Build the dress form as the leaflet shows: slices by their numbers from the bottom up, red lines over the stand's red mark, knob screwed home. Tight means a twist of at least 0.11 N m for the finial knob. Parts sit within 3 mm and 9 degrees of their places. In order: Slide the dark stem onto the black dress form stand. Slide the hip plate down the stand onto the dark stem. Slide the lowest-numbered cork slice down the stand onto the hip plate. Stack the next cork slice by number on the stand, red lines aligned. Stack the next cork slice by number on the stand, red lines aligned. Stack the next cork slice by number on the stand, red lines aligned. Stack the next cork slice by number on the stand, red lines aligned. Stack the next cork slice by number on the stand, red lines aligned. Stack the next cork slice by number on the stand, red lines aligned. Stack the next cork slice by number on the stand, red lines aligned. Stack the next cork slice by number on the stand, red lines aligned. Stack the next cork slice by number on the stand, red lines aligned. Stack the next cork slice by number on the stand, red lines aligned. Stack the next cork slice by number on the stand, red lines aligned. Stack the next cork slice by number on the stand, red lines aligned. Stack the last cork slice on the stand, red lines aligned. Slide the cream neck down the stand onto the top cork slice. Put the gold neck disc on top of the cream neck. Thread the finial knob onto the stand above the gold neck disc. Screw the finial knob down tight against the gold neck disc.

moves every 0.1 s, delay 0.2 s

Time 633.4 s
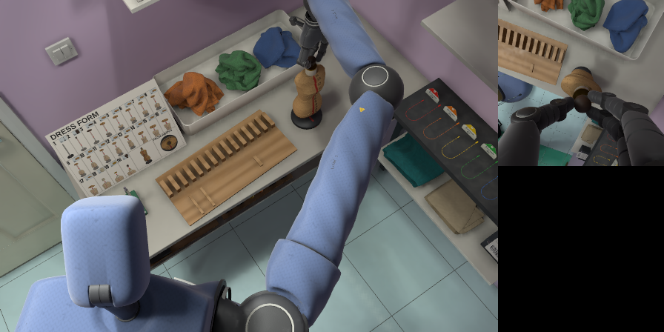C562 R532826519500600500564500577019t500479675i515521677m485520677e554726414

R498499498500493500500t500508498i500494498m500495499e492497504
R498499498500486500500t500503499i500497499m500498499
R498499499500477500500t500499500i500501500m500501500
R499499499500469500500t500498500i500501500m500502500
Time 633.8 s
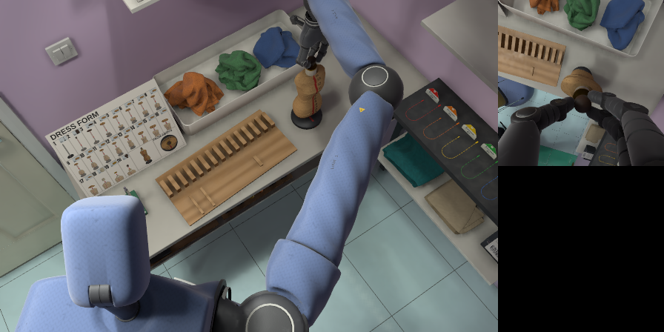C562 R532826519500600500563500578019t500479675i515521677m485520677e554726414

R498499499500459500500t500497500i500503500m500503500
R499499498500452500500t500497500i500504500m500503500e491492504
R499498499500448500500t500497500i500503500
R499496499500448499500i500502500
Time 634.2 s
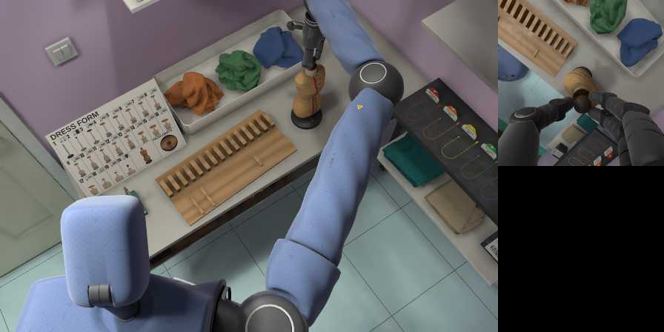C562 R532827519500600500516500599025t500476676i515523678m485524677e554722414

R499497498500447499500t500498500i500502500m500502500
R500497499500446500500t500498500e489489504
R500499499500446500500
R499498499500446500500t500499501m500501501
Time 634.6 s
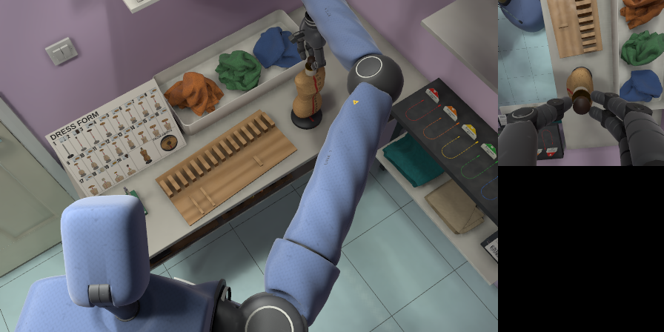C562 R532826519500600500444500583031t500473676i515526678m485526677e552716414

R499498499500445500500e486488505
R499498500500444499500
R498497500500443499500
R498498499500443500500
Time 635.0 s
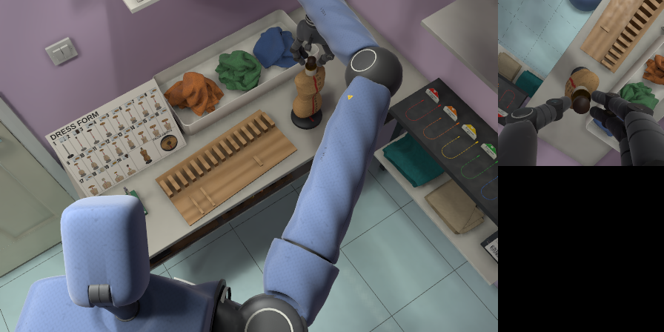C562 R532826520500600500402500518033t500471677i515527678m485527678e549708414

R499498500500443500500
R499498500500443499500e482487505
R498497500500443499500t500499500
R497497499500443500500
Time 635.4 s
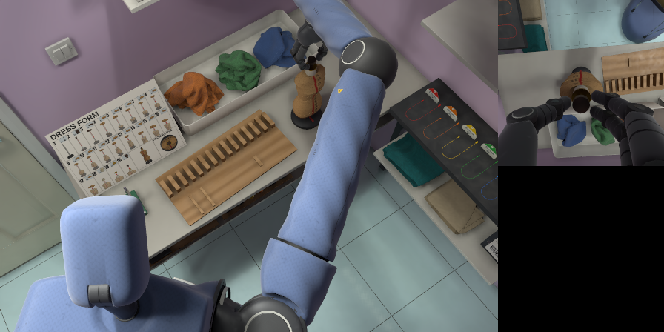C562 R532826520500600500414500449033t500471677i515527678m485527678e546703414

R497498498500444500500
R498498498500447500500
R498498499500449500500
R498499499500450500500
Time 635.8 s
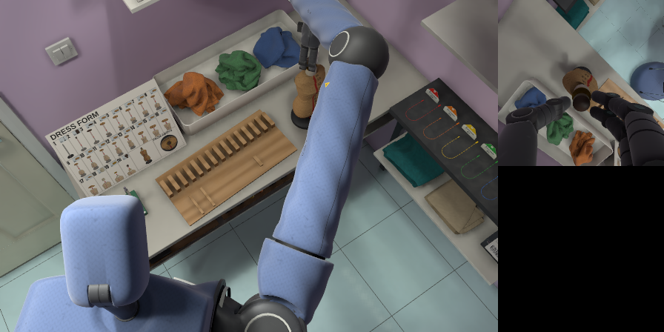C562 R532826520500600500489500401034t500471677i515527678m485527678e539694414

R499499499500451500500
R498499498500451500500
R498498498500450500500
R498497498500450499500
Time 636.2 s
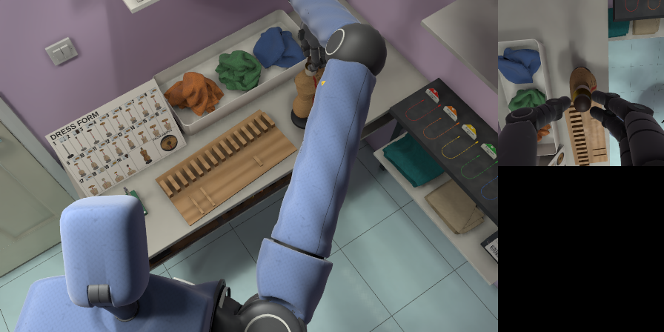C562 R531826520500600500557500418034t500471677i515527678m485527678e539694414

R498498498500450499500
R498498498500450500500
R498498498500451500500
R499498498500453500500
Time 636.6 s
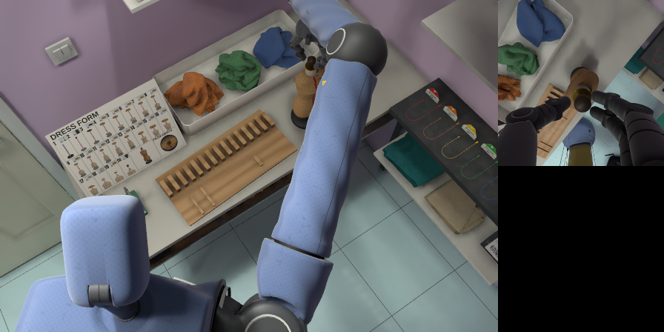C562 R531826520500600500597500476034t500471677i515527678m485527678e539693413

R499499498500468500500
hold
hold
R498498499
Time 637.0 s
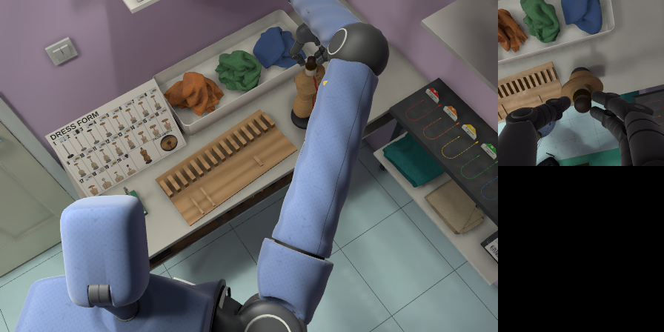C562 R531826520500600501596500529034t500471677i515527678m485527678e540693413

Rt500504500i500497501m500496500e497512505
R498498498500505500500t500511500i500489501m500489500e501515505
R499498498500512500500t500504499i500498500m500497499e504518504
R500499498500521500500t500506498i500496498m500494498
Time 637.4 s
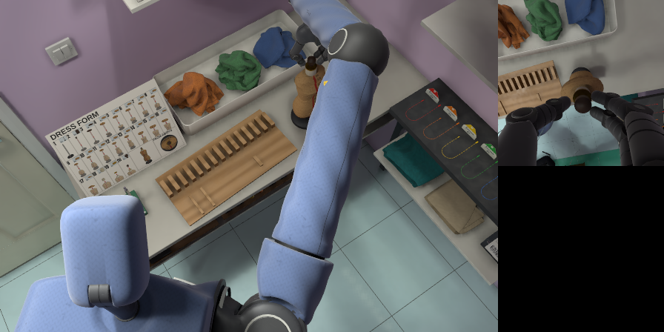C562 R531826520500600500595500530030t500473677i515526678m485525678e541694413

R499499498500530500500t500508496i500494496m500492496
R499499499500541500500t500510496i500493497
R499498499500551500500t500510497i500492498
R499498499500556500500m500494499
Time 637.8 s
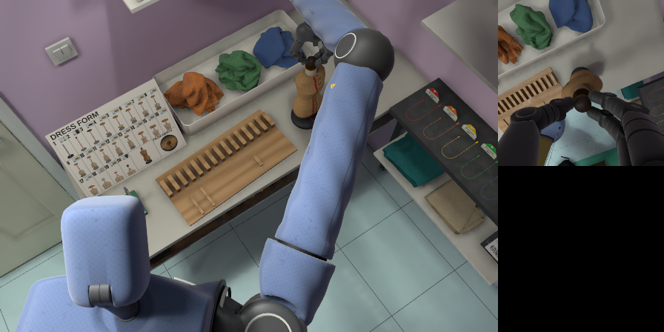C562 R531826520500600501600500496020t500478676i515522677m485520677e545699413

R499498499500557500500
R499499498500558500500
R499499498500558500500
R499499498500556500500
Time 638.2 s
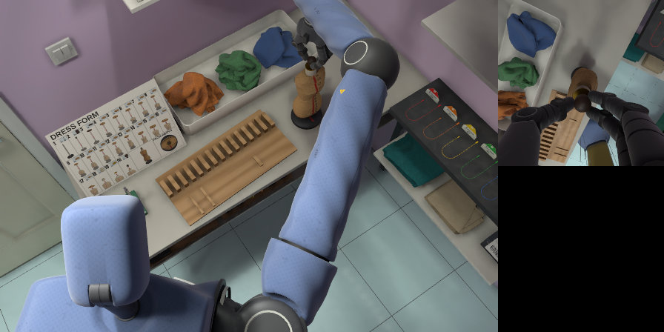C562 R531826520500600501566501425019t500479676i515521678m485520677e549708413

R499499498500555500500
R499499497500555500500
R499500497500555500500
R499499497499554500500e494518505
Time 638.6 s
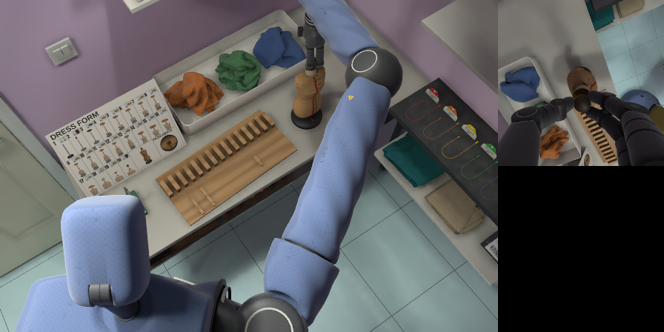C562 R532826520500600501491501400019t500478676i515521678m485519677e552715414

R499500497499554500500
R498500497500554499500
R498500496500553499500
R498500496500552500500
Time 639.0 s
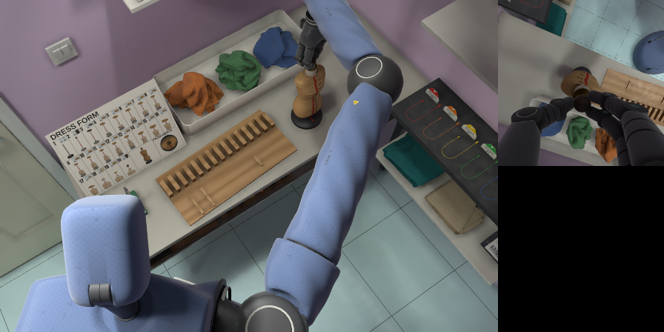C562 R532826520500600500430500428019t500478676i515521678m485519677e552719414

R498500497500552500500
R498500497500551500500e492512505
R497500497500550500500
R497500497500550500500e493506504
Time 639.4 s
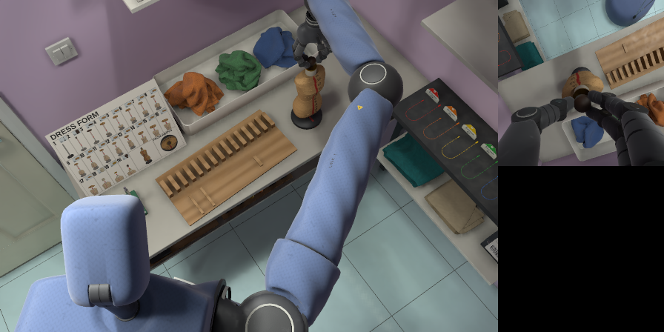C562 R533826520500600500400500496019t500478676i515521678m485519677e554725414

R497500497500550500500e494503503
R497500498500550500500e492501504
R497500497500550500500
R496499498500549500500e493506504
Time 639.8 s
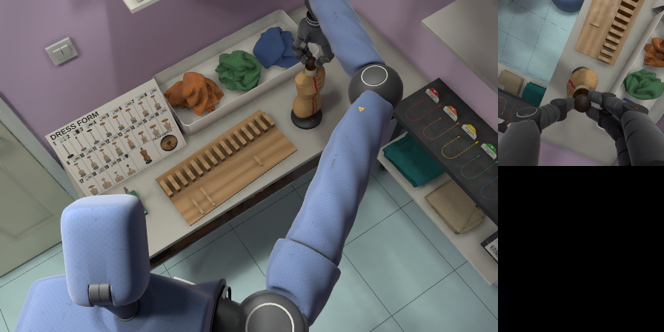C562 R533826519500600500429500570019t500479676i515521678m485520677e554726414

R496500498500549500500e494503503
R496500498500549499500e492502504
R496499498500550499500e494504503
R496499499500550500500e493506504
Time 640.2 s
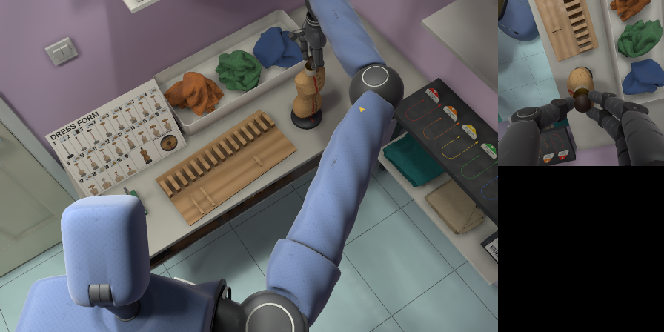C562 R532826519500600500493500600019t500479676i515521678m485520677e555726414

R497500499501549500500e493504504
R497499499500535500500
R498499498500516500500
hold
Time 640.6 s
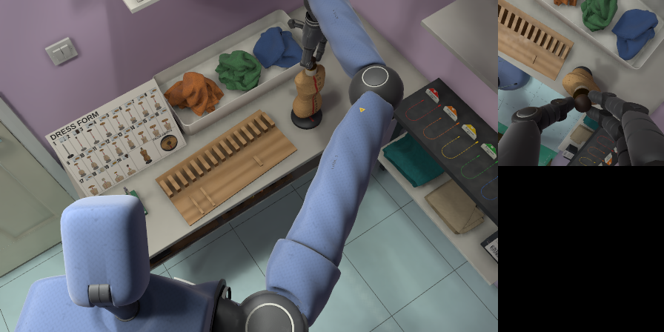C562 R532826519500600500553500585019t500479676i515521678m485520678e555726414

hold
R498499499500494500500i500493498e492499504
R498499499500487500500t500504498i500497499m500497499
R498499498500477500500t500499500i500501500m500501500
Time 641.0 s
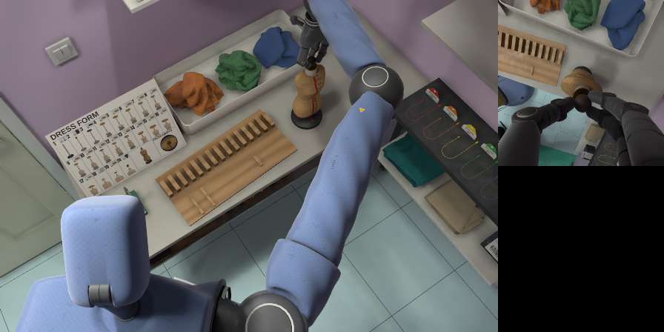C562 R532826519500600500565500576019t500479676i515522678m485520678e555727414

R498499498500469500500t500498500i500502500m500502500e493495503
R499499499500459500500t500497500i500503500m500503500
R499499499500452500500t500496500i500503500m500504500
R499498499500449500500t500495500i500504500m500505500
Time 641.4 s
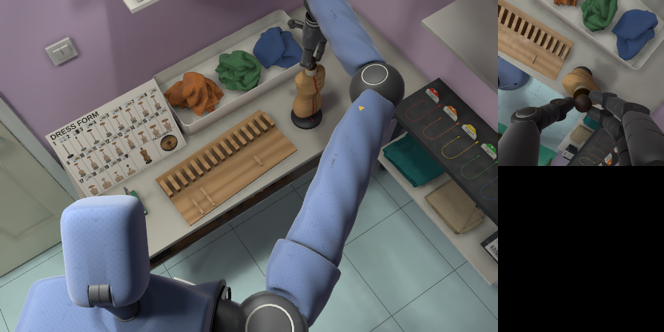C562 R532826519500600500539500592022t500478676i515523678m485522678e554724413

R499497498500448500500i500502500e489490505
R499498498500447500500
R499497499500446500500
R499498499499446499500t500499500e485489505
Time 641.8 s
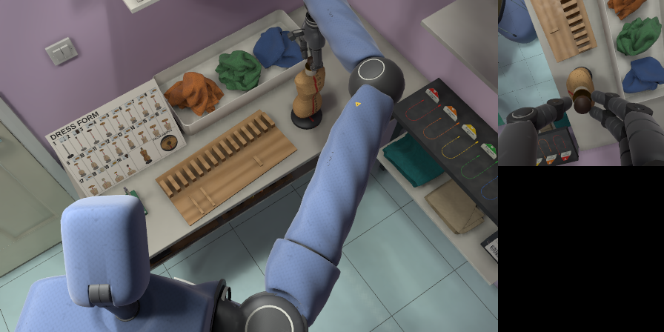C562 R532827519500600500460500592032t500472676i515527678m485527678e553717413

R499498500500446499500
R499498500500445500500
R499498499500444500500
R499497499500443500500e484486505
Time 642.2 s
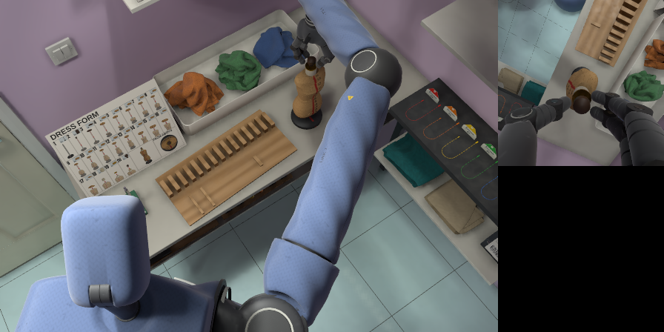C562 R532827519500600500407500537034t500471676i515527678m485528678e550711414

R499498499500443499500
R498497500500443499500
R497498499500443500500
R498498499500443500500
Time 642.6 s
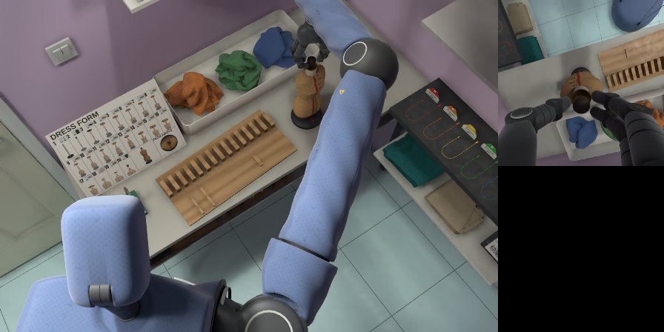C562 R532827520501600500410500457034t500471676i515527678m485528678e545703414

R499498499500443500500e482486504
R498498499500444500500e483489504
R497497499500447500500
R498498498500450500500
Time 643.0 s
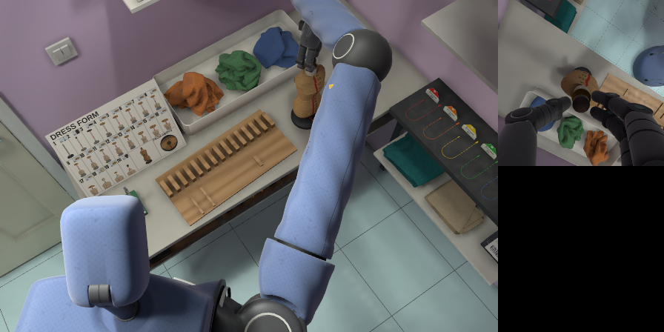C562 R532827520500600500461500408034t500471676i515527678m485528678e541697414

R498499499500451500500
R499499499500451500500
R498498499500450500500
R498498498500450500500
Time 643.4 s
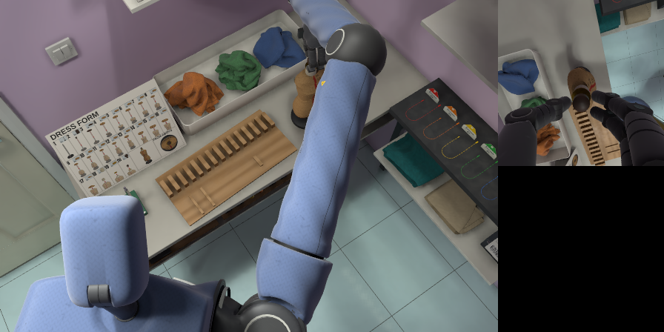C562 R532826520500600500533500406034t500471676i515527678m485528678e539694414

R497498498500451500500
R498498498500451500500
R498498498500450500500
R499498498500450499500
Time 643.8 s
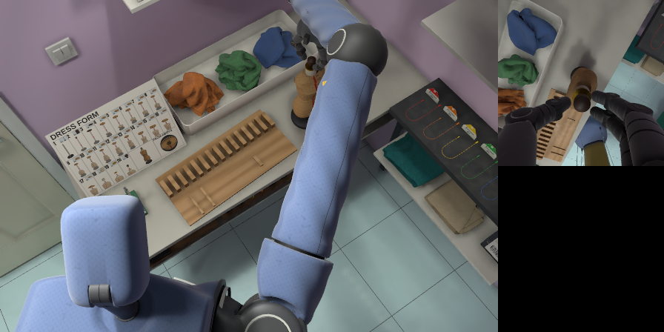C562 R531827520500600500587500451034t500471676i515527678m485528678e539694414

R499498498500453499500
R498498498500469500500
R498499498500487500500
hold
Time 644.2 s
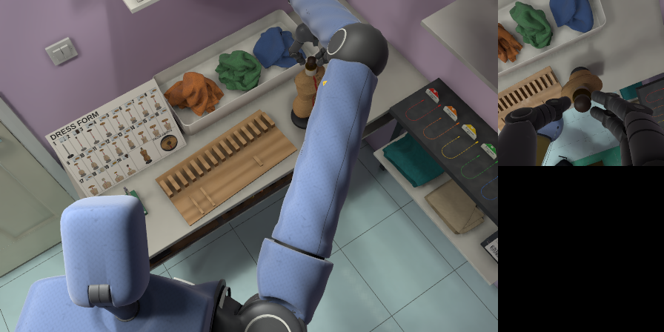C562 R531826519500600500598500519034t500471676i515527678m485528678e540693413

hold
R498498499500506500500t500502500i500497500m500497500e503516504
R498498499500513500500t500510500i500489500m500489500
R500499499500523500500t500501500i500498500m500499500
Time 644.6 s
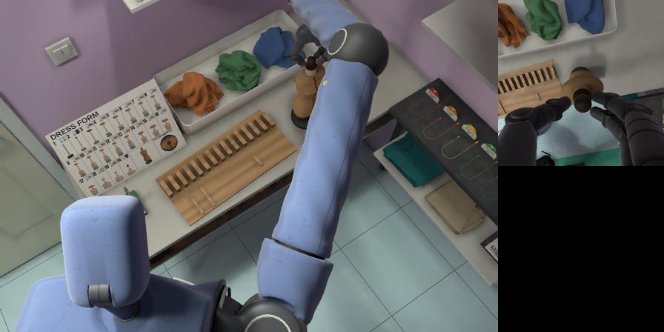C562 R531827519500600500595500530034t500471676i515527678m485528678e541694413

R500499499500531500500t500504499i500497499m500497499
R498499498500542500500t500506497i500496497m500496497
R498499499500552500500t500511496i500491497m500491497
R499499499500557500500t500509497
